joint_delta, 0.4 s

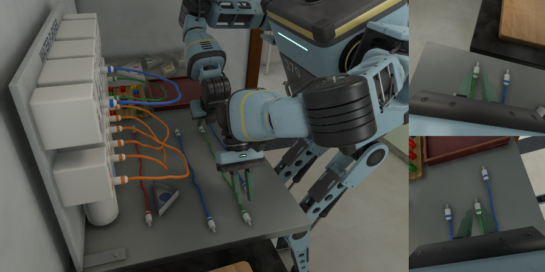R joints 124 2 -118 100 -84 94 4, 405 -78 853, 1 -54 -84, -100 -1 -1, 21. L joints 126 40 -124 122 -103 95 -6, 402 294 853, 0 54 -84, 100 1 1, 21. Torso joints 411. Base. Camera 656 799 1409, -23 -80 -56, -96 27 1

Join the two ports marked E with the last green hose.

R494502494500493495500500 L497506496501492497497500 B500500500
